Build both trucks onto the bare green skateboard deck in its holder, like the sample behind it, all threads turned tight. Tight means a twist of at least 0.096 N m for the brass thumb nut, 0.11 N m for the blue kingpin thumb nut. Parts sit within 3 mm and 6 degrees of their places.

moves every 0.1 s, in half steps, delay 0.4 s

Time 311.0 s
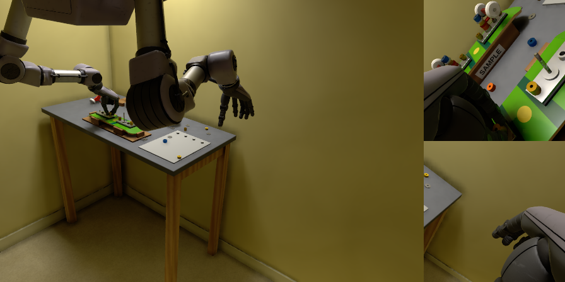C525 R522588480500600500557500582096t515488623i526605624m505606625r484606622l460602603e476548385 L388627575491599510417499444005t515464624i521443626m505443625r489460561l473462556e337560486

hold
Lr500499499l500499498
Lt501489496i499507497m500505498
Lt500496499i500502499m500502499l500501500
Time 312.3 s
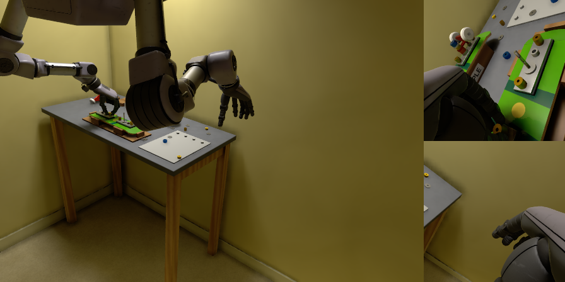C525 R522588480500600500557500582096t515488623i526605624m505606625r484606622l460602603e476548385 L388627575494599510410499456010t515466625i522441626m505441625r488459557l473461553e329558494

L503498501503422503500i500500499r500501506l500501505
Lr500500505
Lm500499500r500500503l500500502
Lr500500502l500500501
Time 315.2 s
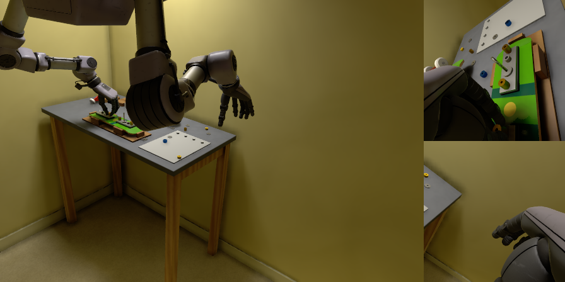C525 R522588480500600500557500582096t515488623i526605624m505606625r484606622l460602603e476548385 L388627575501599513400500508006t515465625i521443625m505444626r488459558l473462553e322554508

L503500503503370501500t500503500i500497500m500497500
L503500501501372502500i500498500m500497500l500500501
L503498503501372502500t500501500m500497500r500500503l500500503
L504498505501380504500r500500505l500500504
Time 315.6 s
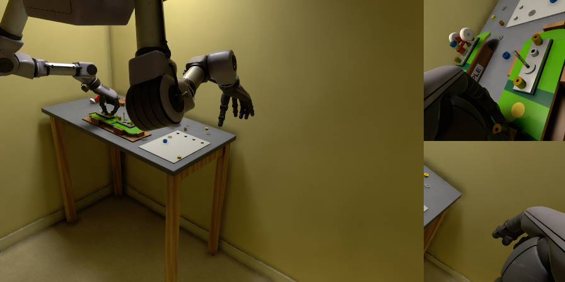C525 R522588480500600500557500582096t515488623i526605624m505606625r484606622l460602603e476548385 L388627575493599509416499446011t515467625i522441625m505442626r489460560l473463554e334560488

L503500503503422503500t500499500m500499500r500500505
Li500499500l500500502
L497502499501494502500
Lr500500501l500500501
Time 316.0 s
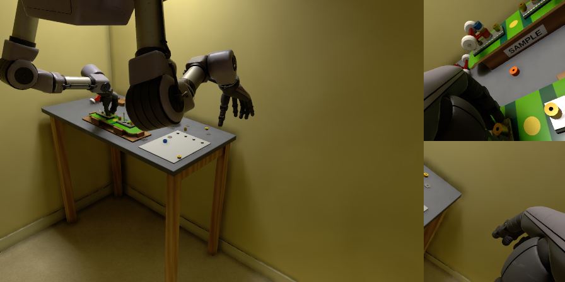C525 R522588480500600500557500582096t515488623i526605624m505606625r484606622l460602603e476548386 L388627575489599501479499402016t515469625i522439625m505438626r489460560l473463555e353564479

L500500500t500497500i500501500m500502500
Lt500494500i500504500m500505500
Lt500494500i500504500m500506500
L500500500500502500500t500498500i500505500m500506500
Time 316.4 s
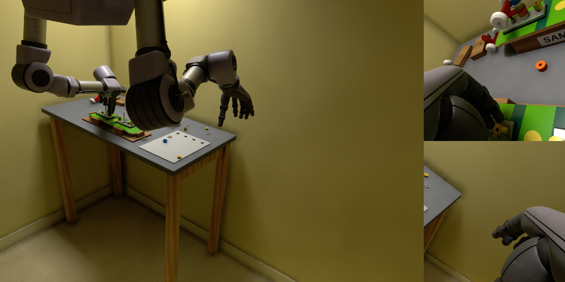C525 R522588480500600500557500582096t515488623i526605624m505606625r484606622l460602603e476548385 L388627575488599499513500401016t515468625i522438625m505438626r489460565l473463559e362565480

L500500500500510500500t500500499i500505500m500506499
L499502498498550501500t501496499i500501500m500502499
L499502496498594501500t501489497i500502499m500503498r500500499l500500499
L496500495500620500500t502483495i500504498m500505497r500500497l500500498
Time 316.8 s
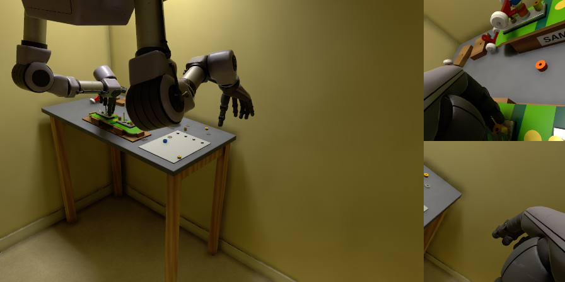C525 R522588480500600500557500582096t515488623i526605624m505606625r484606622l460602603e476548385 L388627575488599498513500401009t515465625i522441625m505442626r489460566l473463559e362565479

L497500497502626499500t501481494i499507497m500507497l500500497
L495500498499628498500t501483494i499508497m500508496r500500497
L496500499499628498500r500500497l500500498
L496500499499626498500r500500497l500500498
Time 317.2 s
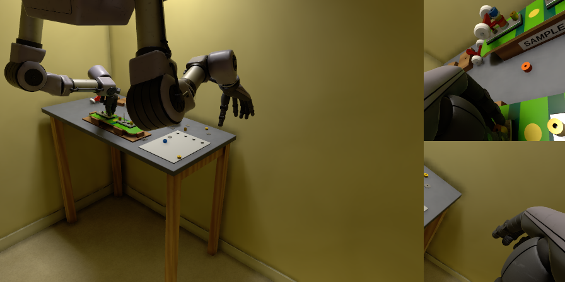C525 R522588480500600500557500582096t515488623i526605624m505606625r484606622l460602603e476548385 L388627575487599503470499405006t515464625i521442626m505444626r489460565l473463559e349563480

L497498499499620498500t500484494r500500497l500500498
L498498501497578499500
L500498500497530497500r500499497l500499498
L500500500497506499500
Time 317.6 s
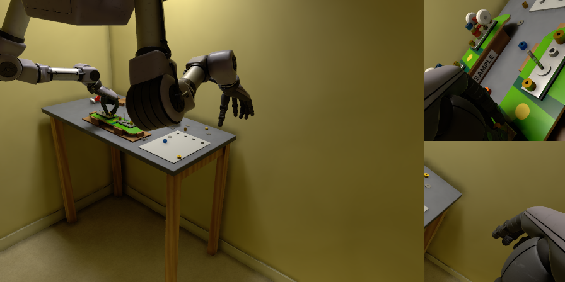C525 R522588480500600500557500582096t515488623i526605624m505606625r484606622l460602603e476548385 L388628575494599512407499463005t516462625i521442625m505444625r489460561l473463556e326557498

hold
Li499509497r500499499l500499498
hold
Lt500488496i500507498m500506497l500499499
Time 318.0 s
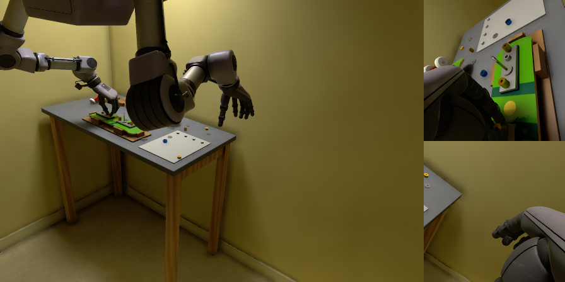C525 R522588480500600500557500582096t515488623i526605624m505606625r484606622l460602603e476548385 L388627575501599513400500508005t515462624i521442625m505444625r488459558l473462553e322554508

Lt500496499i500502499m500502499l500500501
L500500500500490500500t500501500i500499500m500499500r500501501l500501501
L502500499500450500500l500501501
L504500501500406500500t500501500i500499500
L506500498500380500500m500499500
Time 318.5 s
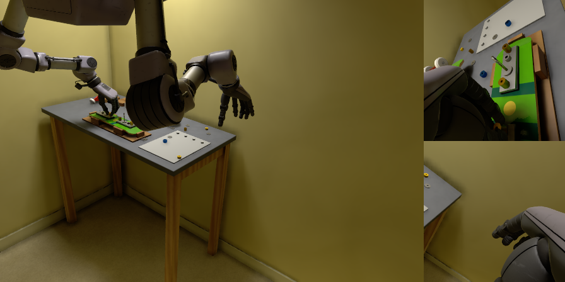C525 R522588480500600500557500582096t515488623i526605624m505606625r484606622l460602603e476548385 L388627575501599513400500508006t515463625i521441626m505443626r488458556l472461551e322554509

L506500500501376502500t500502500i500498500m500497500
L505500502503374501500t500503499i500496499m500496499
L505500502503374501500i500498500m500497500
L503498503503370501500r500500503l500501503
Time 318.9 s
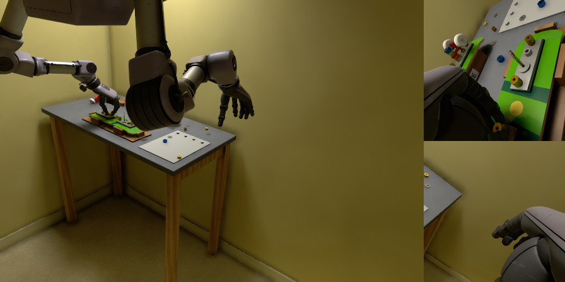C525 R522588480500600500557500582096t515488623i526605624m505606625r484606622l460602603e476548385 L388627575495599511406500465010t515465625i522439626m505442626r488459557l473462552e325556500

L504498505501382502500t500501500i500501500r500501505l500501505
L503498503503422503500r500501506l500501505
L501500502501468504500r500500505l500500504
hold
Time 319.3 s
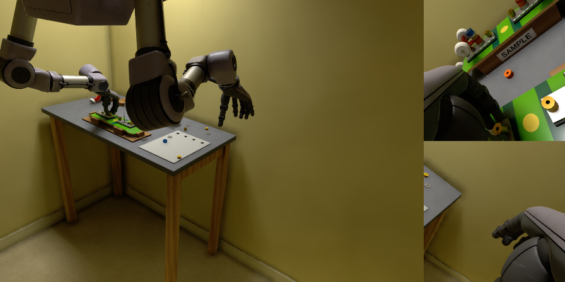C525 R522588480500600500557500582096t515488623i526605624m505606625r484606622l460602603e476548386 L388627575489599503468499405016t515468624i522437625m505438625r488459557l473462552e347563481

Lr500500502
L500500500500500500500t500499500i500501500m500503499
Lt500496500i500504500m500506499r500500501
Lm500505500
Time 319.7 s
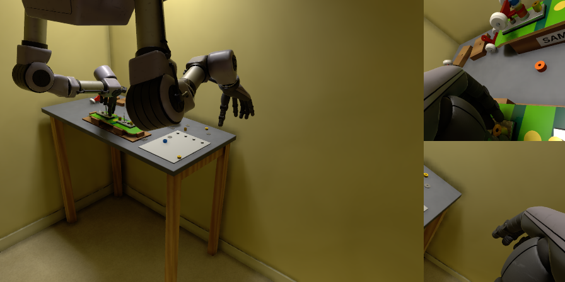C525 R522588480500600500557500582096t515488623i526605624m505606625r484606622l460602603e476548385 L389627575488599498513500401016t515469624i522438625m505438626r489460565l473463559e362565480

L500502500500502500500t500496500i500505500m500504500
L500502500500510500500t500501500i500505500m500505500
L499502498500550500500i500505500m500501500
L498502494500594500500t501495499i500501499m500501499
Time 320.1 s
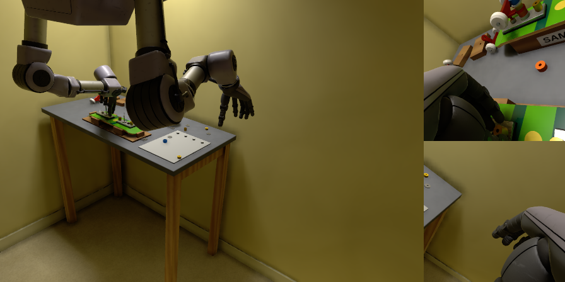C525 R522588480500600500557500582096t515488623i526605624m505606625r484606622l460602603e476548385 L389627575488599498513500401011t515467624i522440625m505442625r489460566l473463559e362565480

L495500493500620500500t501487497i500502499m500503498r500500498l500500499
L496500495500626500500t501483495i500506497m500506497r500500497l500500497
L497500497499628498500i499509497m500507497r500500497
L496500499499628498500r500500497l500500498
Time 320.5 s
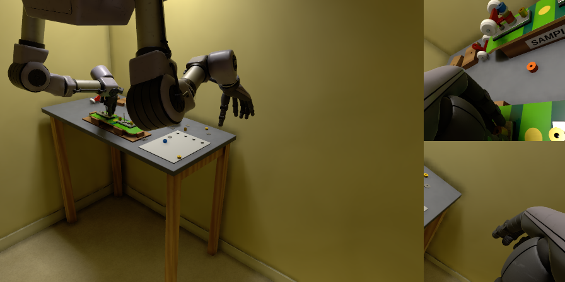C525 R522588480500600500557500582096t515488623i526605624m505606625r484606622l460602603e476548385 L389627576487599501490500400008t515468624i521444626m505445626r489460566l473463559e359565479

L496500499499626498500r500500497l500500498
L496498499499618498500r500500497l500500498
L498498501497578499500r500500497l500500498
L500498500497532499500
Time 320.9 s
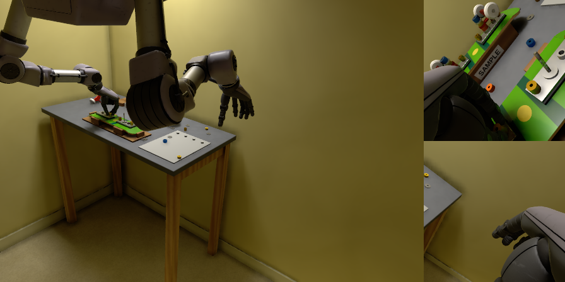C525 R522588480500600500557500582096t515488623i526605624m505606625r484606622l460602603e476548385 L388628575493599511412499453005t515464624i521443625m505445625r489460562l473462556e331559492

Lr500499498l500499498
Lt500491497i500506498m500504498r500499498
Ll500499498
Lt500493497i500504498m500503498r500499499
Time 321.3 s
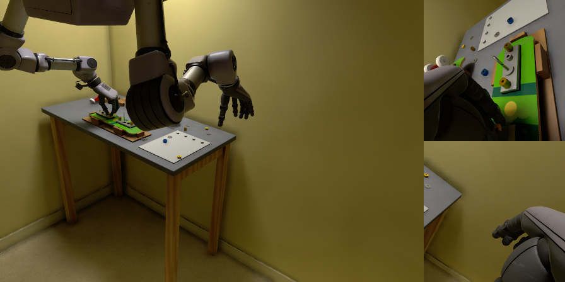C525 R522588480500600500557500582096t515488623i526605624m505606625r484606622l460602603e476548385 L388627575500599513400499507005t515464624i521443625m505445625r489460559l473462554e323555507

Lt500497499i500501499m500501499r500500501l500500501
L500500500500490500500t500499500i500499500m500499500
L502500499500450500500t500500501
L504500499500406500500t500501500
L506500498500380500500i500499500m500499500
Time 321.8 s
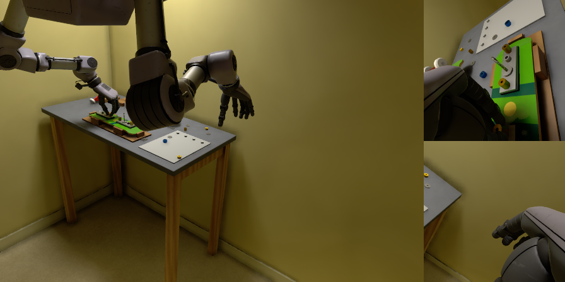C525 R522588480500600500557500582096t515488623i526605624m505606625r484606622l460602603e476548385 L388627575500599512400500508007t515465624i521442625m505444625r488458557l473461552e323555508

L504500501502374499500t500503499i500497500m500497500
L503500503503372501500t501504500i500496500m500497500
L503500501501374502500t501503500m500498500
L506498504501372502500t501500500i500499500m500498500r500501504l500501503
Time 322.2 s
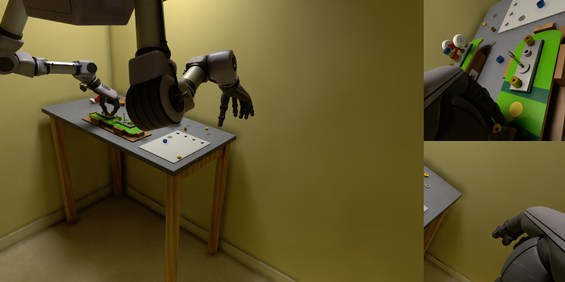C525 R522588480500600500557500582096t515488623i526605624m505606625r484606622l460602603e476548385 L388627575495599511406499465010t514466625i521441626m505442625r488459558l473461553e326556500

L504498505503380503500t500499500r500501506l500501504
L503498503503422503500r500501506l500501505
Lr500500504
L497500499501494502500l500500502
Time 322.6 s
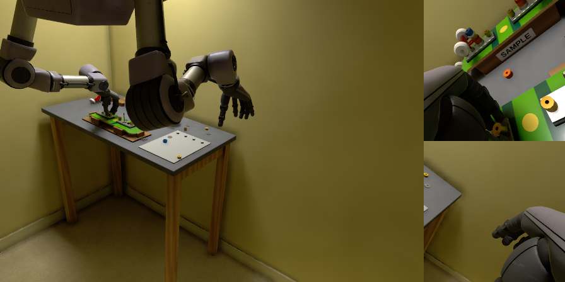C525 R522588480500600500557500582096t515488623i526605624m505606625r484606622l460602603e476548386 L388627575489599502468499405016t515470624i522437626m505439625r488459558l473462553e347563481

hold
Lr500500501
hold
hold
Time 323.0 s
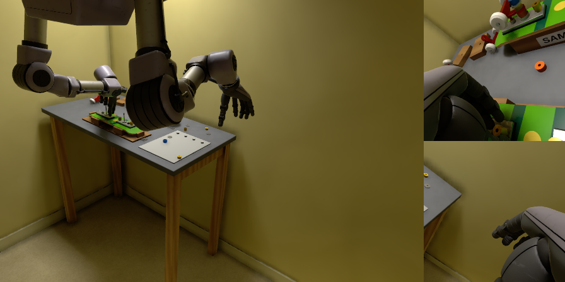C525 R522588480500600500557500582096t515488623i526605624m505606625r484606622l460602603e476548385 L389627575488599498513500401016t515469624i522437626m505438625r489460565l473463559e363565479

Lt500497500i500504500m500504500
L500500500500502500500t500495500i499506500m500505500
Li499506500m500505500
L500502500500510500500t500495500i499506500
L499502498500550500500t500497499i500503499m500502499
L499502496500594500500t501491497i500505498m500504498r500500498l500500499
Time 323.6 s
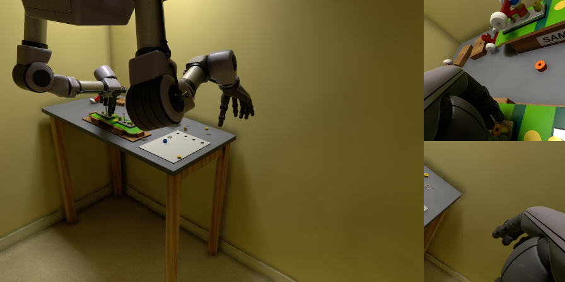C525 R522588480500600500557500582096t515488623i526605624m505606625r484606622l460602603e476548385 L389627575488599498513500401012t515467624i522439626m505440626r489460566l473463559e363565479

L496502495500620500500t502485494i500506496m500507496r500500497l500500497
L497500497500624500500t501485494i499508496m500507496r500500497
L495500498499626498500t501486495r500500497l500500498
L496498499499626498500r500500497l500500498
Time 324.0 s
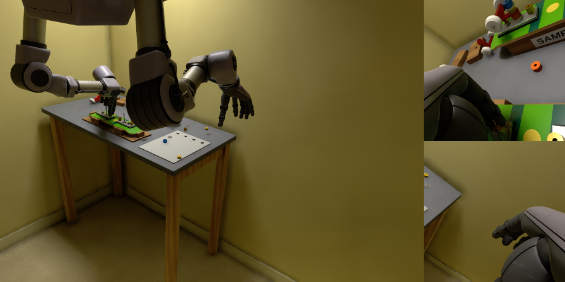C525 R522588480500600500557500582096t515488623i526605624m505606625r484606622l460602603e476548385 L389627575487599500499500400007t515465625i521444626m505443626r489460566l473463559e360565479

L496498499499628498500i499508498r500500497l500500498
L496498499499620498500t500487495r500500497l500500498
L498498501497578499500
L500498500497534499500r500499497l500499498
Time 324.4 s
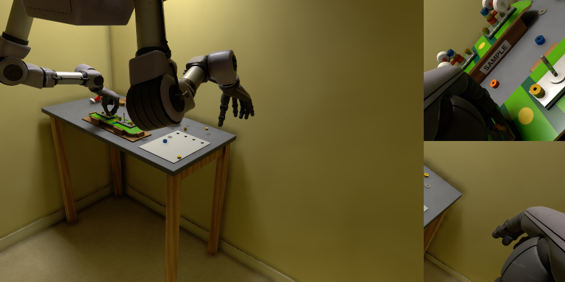C525 R522588480500600500557500582096t515488623i526605624m505606625r484606622l460602603e476548385 L388628575492599510418499443005t516463624i521443625m505444625r489460562l473463556e331559492

hold
hold
Lt500490497i500506498m500505498r500499499
L501498502500490500500t500497499i500502499m500502499r500500501
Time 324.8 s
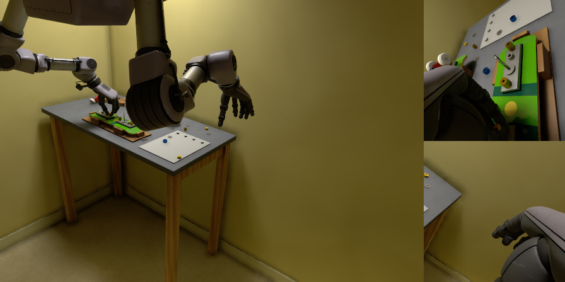C525 R522588480500600500557500582096t515488623i526605624m505606625r484606622l460602603e476548385 L388627575500599514400499505005t516463624i521443626m505444625r489460559l473463554e323555507

L503500501500450500500t500501500i500499500m500499500
L504500499500406500500
L504500499500380500500i500499500m500499500
L504500501500374500500t500501500i500499500m500499500
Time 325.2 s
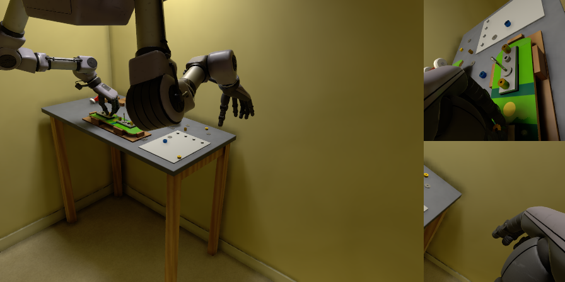C525 R522588480500600500557500582096t515488623i526605624m505606625r484606622l460602603e476548385 L388628575501599513400500508005t516464624i521443626m505443625r488459556l473462552e323555508

L505500502503374501500t500502500i500498500m500498500
L503500503503374501500i500498500m500498499
L505500502501372502500
L504498505501382504500t500499500
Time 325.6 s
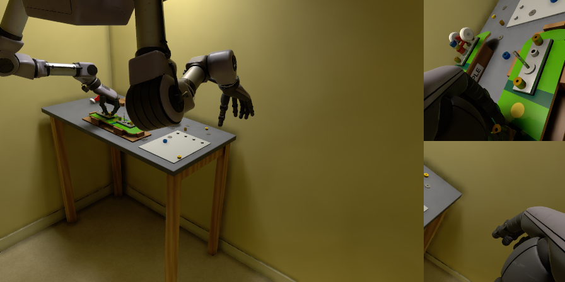C525 R522588480500600500557500582096t515488623i526605624m505606625r484606622l460602603e476548385 L388627575494599510411499455009t515466624i521442626m505441625r488459558l473462552e329558493

L501498504503422503500t500499500i500498500r500501502l500501502
Lt500501500m500500501r500501505l500501505
L496502499501494502500m500499501r500501506
L500500500r500500505l500500504
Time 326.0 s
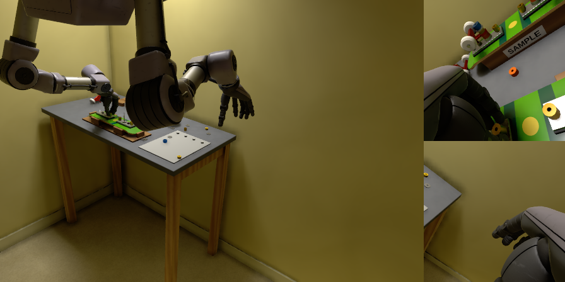C525 R522588480500600500557500582096t515488623i526605624m505606625r484606622l460602603e476548386 L389627575489599501479499402013t515467624i522439626m505439624r488459558l473462552e353564479

Lt500499500i500503499m500501500r500500504l500500503
Lt500496500i499506499m500505500
L500500500498502501500
Lt500497500i500504500m500505500
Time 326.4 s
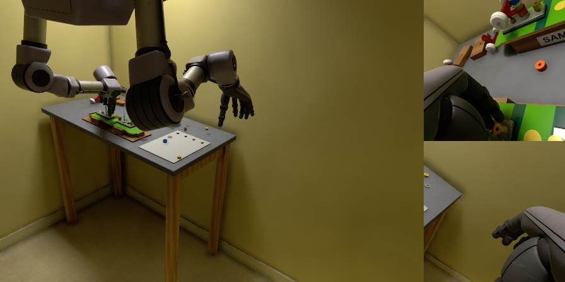C525 R522588480500600500557500582096t515488623i526605624m505606625r484606622l460602603e476548385 L389627575488599499513500401015t515468624i522438626m505438625r489460562l473463556e362565479

L500502500500510500500i500499500m500500499
L499502496500550500500t501494498i500502499m500503498r500500499l500500499
L498502494500594500500t501487496i500506498m500507497r500500497l500500498
L496500495500618500500t502482493i499510497m500510496l500500497
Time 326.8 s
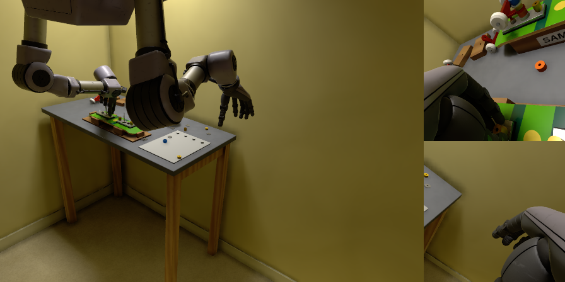C525 R522588480500600500557500582096t515488623i526605624m505606625r484606622l460602603e476548385 L389627575488599498513500401009t515465624i521442625m505441626r489460566l473463559e363565479

L497500497500624500500r500500497
L497500497499626498500m500509496r500500497l500500498
L497500499499628498500t501484494i499510496r500500497l500500498
L496500499499626498500t501483494r500500497l500500498
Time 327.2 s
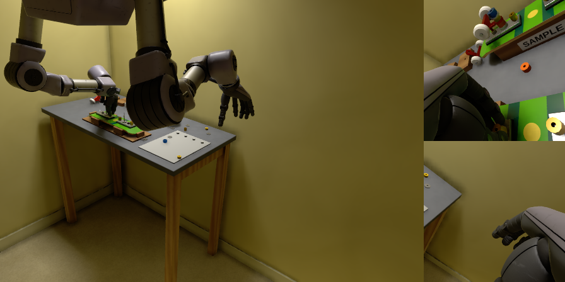C525 R522588480500600500557500582096t515488623i526605624m505606625r484606622l460602603e476548385 L389627575487599502479499402006t516463624i521442625m505442625r489460565l473463558e355564479

L496500499499618498500
L498498501497578499500i499508497r500499497l500499498
L500498500497532499500
hold
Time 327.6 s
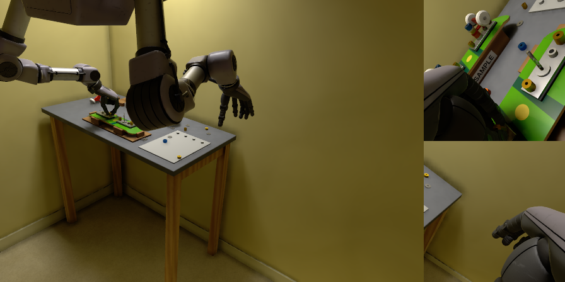C525 R522588480500600500557500582096t515488623i526605624m505606625r484606622l460602603e476548385 L388628575494599512407499463005t516463624i521444625m505443625r489460560l473463555e326557498

Lt500488496i500506498m500506498r500499499l500499498
Lt500491497i500504498m500504498l500499499
Lt500497499i500502499m500502499l500500501
L500500500500492500500t501500500i500501500m500500499r500501501l500501501
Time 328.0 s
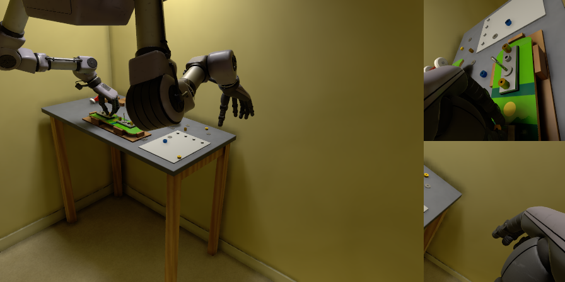C525 R522588480500600500557500582096t515488623i526605624m505606625r484606622l460602603e476548385 L388627575500599513400499507005t516463624i521443625m505443625r488459557l473462553e323555508

L502500499500450500500t500501500i500499500
L504502501500406500500m500499500
L506502498500380500500t500501500i500499500
L504500501500372500500t500502500i500498500m500497500
L503498503503374501500i500498500
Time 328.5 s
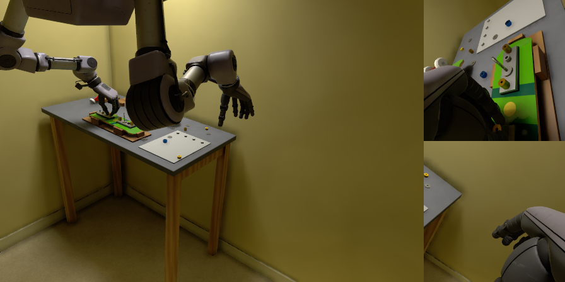C525 R522588480500600500557500582096t515488623i526605624m505606625r484606622l460602603e476548385 L388627575500599513400500506007t516464624i521442625m505442625r488459557l473461553e323555508

L503500503503370501500
L505500502503374501500
L504498505501382502500r500500501l500500501
L503498503501422504500r500501504l500500504
